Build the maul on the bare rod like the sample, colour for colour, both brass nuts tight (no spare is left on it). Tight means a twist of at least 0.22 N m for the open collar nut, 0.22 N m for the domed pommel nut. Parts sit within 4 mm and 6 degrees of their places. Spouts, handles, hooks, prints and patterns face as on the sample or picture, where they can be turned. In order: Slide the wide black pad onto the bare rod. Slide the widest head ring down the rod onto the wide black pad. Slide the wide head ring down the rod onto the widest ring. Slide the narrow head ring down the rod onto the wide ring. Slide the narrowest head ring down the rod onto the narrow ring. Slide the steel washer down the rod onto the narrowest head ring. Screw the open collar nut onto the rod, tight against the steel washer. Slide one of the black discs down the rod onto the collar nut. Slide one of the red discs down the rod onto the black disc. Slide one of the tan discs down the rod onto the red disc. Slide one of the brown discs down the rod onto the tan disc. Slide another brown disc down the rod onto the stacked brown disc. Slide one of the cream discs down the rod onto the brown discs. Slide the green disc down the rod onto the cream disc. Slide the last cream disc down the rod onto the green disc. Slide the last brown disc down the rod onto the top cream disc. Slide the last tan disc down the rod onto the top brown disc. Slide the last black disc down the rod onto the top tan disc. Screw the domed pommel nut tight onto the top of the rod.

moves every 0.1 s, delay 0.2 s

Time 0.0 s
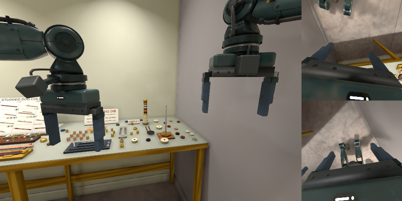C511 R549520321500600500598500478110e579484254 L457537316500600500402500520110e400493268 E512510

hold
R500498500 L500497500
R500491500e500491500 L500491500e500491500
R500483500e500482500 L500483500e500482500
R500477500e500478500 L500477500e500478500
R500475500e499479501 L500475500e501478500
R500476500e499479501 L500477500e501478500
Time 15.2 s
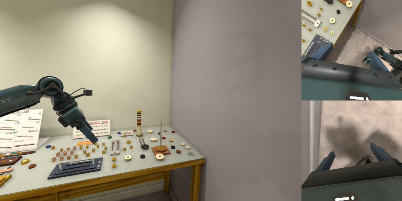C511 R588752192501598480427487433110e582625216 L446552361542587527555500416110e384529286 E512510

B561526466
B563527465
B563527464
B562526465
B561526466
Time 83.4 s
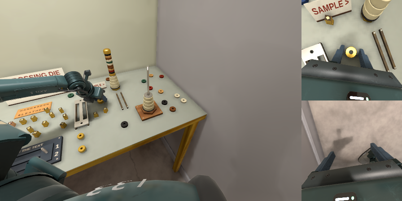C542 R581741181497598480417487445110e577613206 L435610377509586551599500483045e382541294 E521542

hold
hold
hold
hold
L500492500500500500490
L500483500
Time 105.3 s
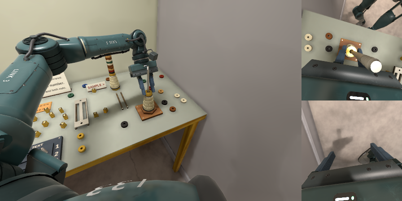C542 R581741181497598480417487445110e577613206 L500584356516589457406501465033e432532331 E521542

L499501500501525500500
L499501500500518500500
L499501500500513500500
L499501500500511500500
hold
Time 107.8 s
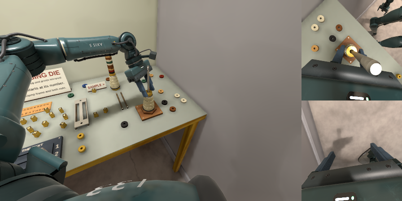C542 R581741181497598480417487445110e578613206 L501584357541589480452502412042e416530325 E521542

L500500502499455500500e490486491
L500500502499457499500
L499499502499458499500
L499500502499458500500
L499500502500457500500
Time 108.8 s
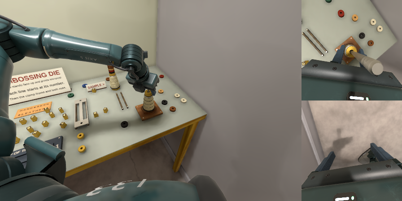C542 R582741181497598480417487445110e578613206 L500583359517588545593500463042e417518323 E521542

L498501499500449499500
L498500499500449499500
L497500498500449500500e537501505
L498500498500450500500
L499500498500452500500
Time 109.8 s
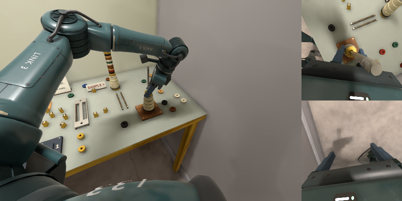C542 R581741181497598480417487445110e577613206 L498583358453588508514498599042e453519331 E521542

L500500500500496500500
hold
L500500500
hold
hold
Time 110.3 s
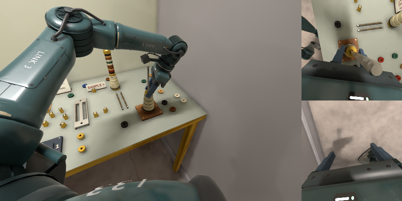C542 R581741181497598480417487445110e577613206 L498584358453588499495498600042e455518330 E521542

hold
L500501500
hold
L500501500
hold
hold
L500500500500500500482
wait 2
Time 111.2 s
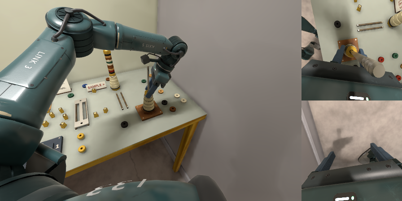C542 R581741181497598480417487445110e577613206 L498584358453588500495498600042e455518330 E521542

hold
hold
L500500500500507500500
L500500501500515500500
L500500501500524500500
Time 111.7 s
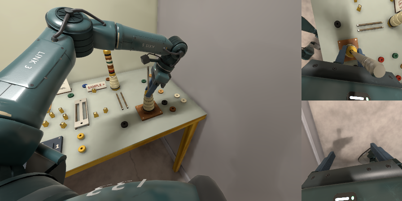C542 R581741181497598480417487445110e577613206 L498584358453588500497498600032e455518330 E521542

L500500502500533500500
L500500502500541500500
L501500502500546500500
L501500502500549500500e472490495
L502500502500550500500
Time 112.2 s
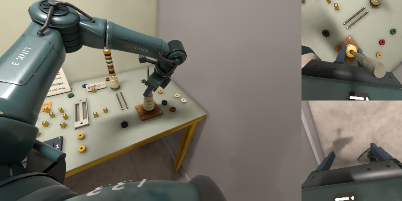C542 R581741181497598480417487445110e577613206 L498584359461588527554498584032e449515330 E521542

L502500502500550500500
L502500501500550500500
L502500501500550500500e458505490
L503500500500549500500
L502500500501549500500
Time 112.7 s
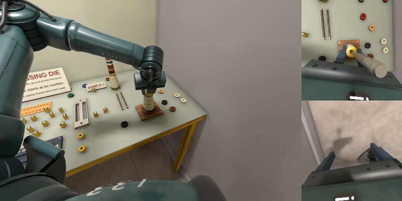C542 R581741181497598480417487445110e578613206 L499584359498588548600499505032e430513326 E521542

L502500499501548500500e466511487
L502500499501545500500
L502500499500542501500
L501500499500542501500
L501500498501542500500
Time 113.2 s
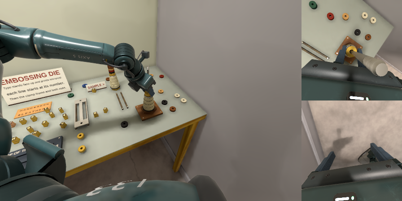C542 R581741181497598480417487445110e578613206 L500584358535588533567501426032e411518320 E521542

L501500498501542500500
L500500498501542500500
L500500498501545500500e513508510
L500500498502548500500
L499500498502550500500
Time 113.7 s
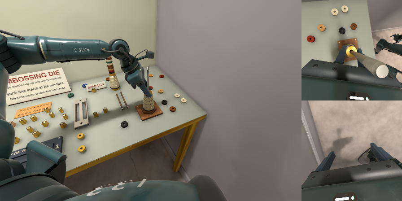C542 R581741181497598480417487445110e578613206 L500584357547588499496501400032e408526320 E521542

L499500498501550500500
L499500498501550500500
L498500499501551499500e541501513
L498500499501551499500
L498500499501550499500
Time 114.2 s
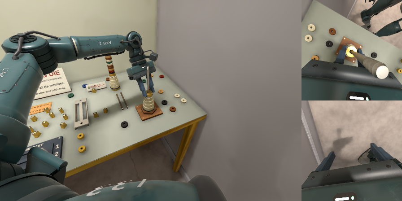C542 R581741181497598480417487445110e577613206 L500584356525589462417500444032e425530329 E521542

L498500500501545499500
L498500500501538499500
L498500500501529499500
L499500501500522500500
L499500501500516500500
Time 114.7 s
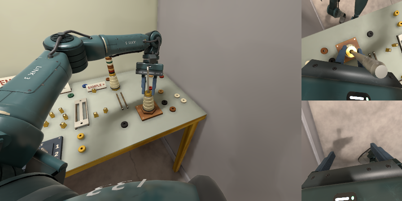C542 R581741181497598480417487445110e577613206 L499584356489589456403499523032e445531333 E521542

L499500500500512500500e506495499
L500500500500507499500
L500500500
hold
hold
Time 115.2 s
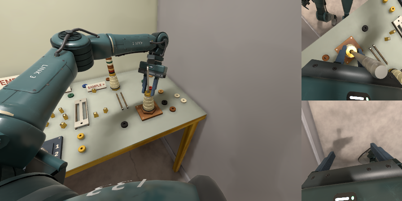C542 R581741181497598480417487445110e577613206 L498584357478589460411499545032e450529333 E521542

L500500500500500500510
hold
hold
hold
L500500500500497499500
L501500500500489500500
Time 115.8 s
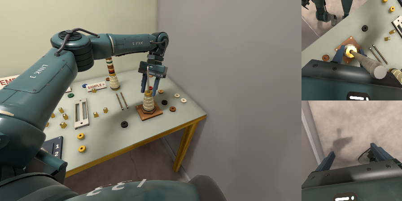C542 R581741181497598480417487445110e577613206 L498584357478589460411499545042e450529333 E521542

L501500500500480500500
L501500500500471500500
L502500500500463500500
L502500500500456499500
L502500500500451499500e458498493
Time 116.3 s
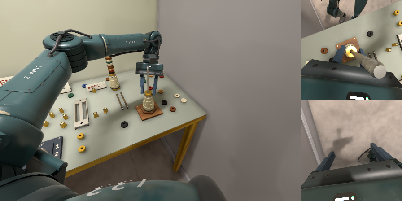C542 R581741181497598480417487445110e577613206 L499584357494589455401499511042e445530333 E521542

L502500501500450500500
L502499501499450500500
L502499502499449500500
L501500503500449500500e463493483
L501500502500450500500
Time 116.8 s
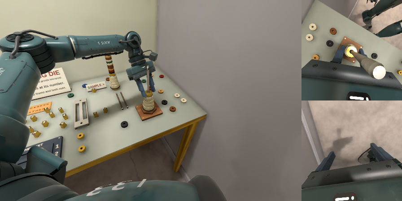C542 R581741181497598480417487445110e578613206 L500584357534589469431501428042e423530328 E521542

L501499502500451499500
L501500503499454499500
L500500502499457499500e492485492
Re497500500 L500500502499458500500
L499499502500458500500
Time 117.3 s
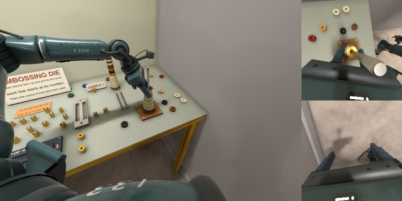C542 R582741181497598480417487445110e578613206 L501584358547588508514502401042e408525320 E521542

L499500502500459500500
L499500502499462500500
L499500501499467500500
L499500501500475499500
L499500501500482499500
